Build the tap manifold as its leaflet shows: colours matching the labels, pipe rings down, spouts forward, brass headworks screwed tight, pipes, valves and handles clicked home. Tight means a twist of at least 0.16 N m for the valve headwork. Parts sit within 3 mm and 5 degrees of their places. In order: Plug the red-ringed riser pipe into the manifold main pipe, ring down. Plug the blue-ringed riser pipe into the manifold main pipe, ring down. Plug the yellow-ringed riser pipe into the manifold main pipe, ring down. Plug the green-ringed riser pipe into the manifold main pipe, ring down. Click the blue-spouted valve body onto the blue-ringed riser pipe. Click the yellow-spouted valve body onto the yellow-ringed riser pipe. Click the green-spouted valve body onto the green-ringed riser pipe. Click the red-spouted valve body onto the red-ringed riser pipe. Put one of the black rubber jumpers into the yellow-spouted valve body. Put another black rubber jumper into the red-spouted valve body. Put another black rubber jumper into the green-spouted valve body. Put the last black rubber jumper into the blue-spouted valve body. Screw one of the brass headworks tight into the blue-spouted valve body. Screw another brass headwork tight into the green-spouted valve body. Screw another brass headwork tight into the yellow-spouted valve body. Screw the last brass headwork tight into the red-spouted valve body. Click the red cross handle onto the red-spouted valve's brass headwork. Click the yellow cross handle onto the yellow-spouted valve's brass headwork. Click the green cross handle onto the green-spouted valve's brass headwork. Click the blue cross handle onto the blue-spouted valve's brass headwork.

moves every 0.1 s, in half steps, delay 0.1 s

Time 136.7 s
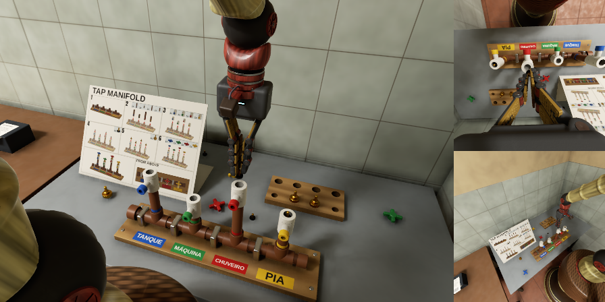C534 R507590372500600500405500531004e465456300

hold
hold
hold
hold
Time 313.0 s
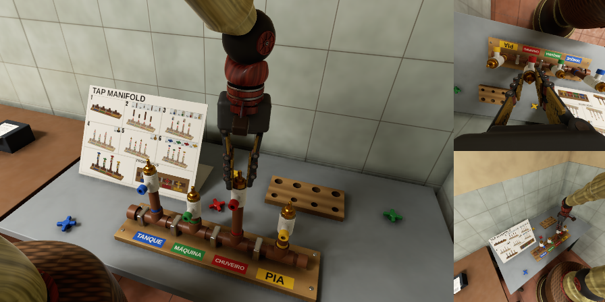C534 R507595368500600500404500527027e442460318

R497496497500612500500
R499496499499612499500
R499496499499610499500
R499496499499610499500
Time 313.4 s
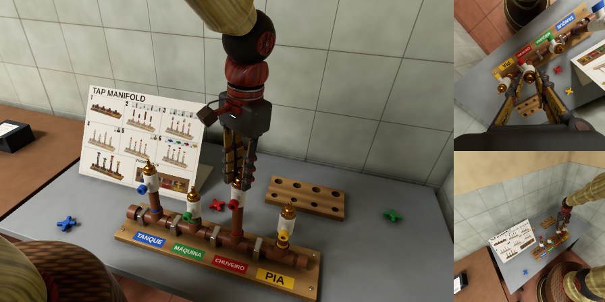C534 R507595367500600500452500588027e442460318

R499496499500612500500
R499496499500612500500
R499496499499610499500
R499496499499598499500
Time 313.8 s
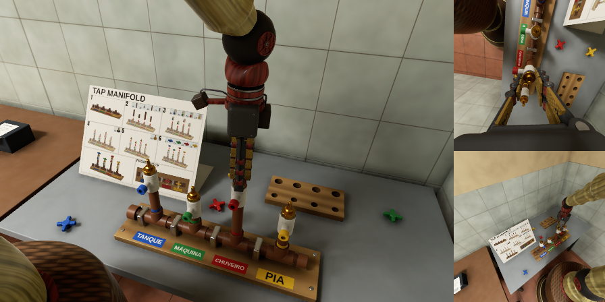C534 R507595367500600500529500596027e442460318

R499496499500584500500
R500496497500568500500
R499496499500556500500
R499496499500542500500
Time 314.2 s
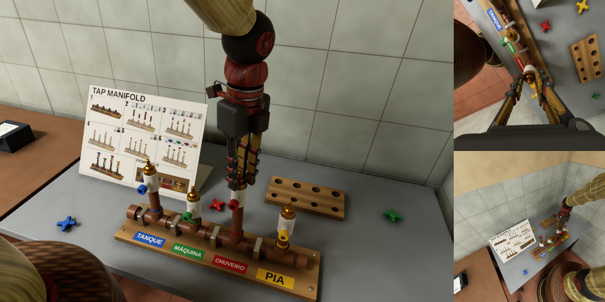C534 R507595367500600500576500565027e442460318

R499496499500532500500
R499496499500518500500
hold
hold
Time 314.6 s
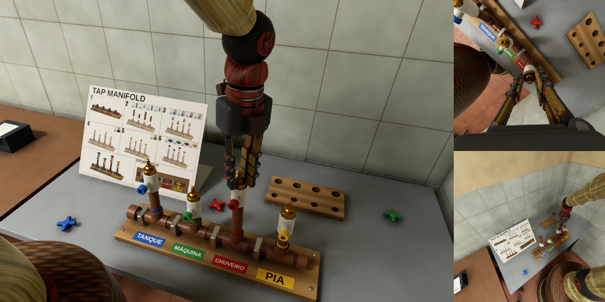C534 R507595367500600500587500550026e443460318

R499496499500502500515
hold
hold
hold
hold
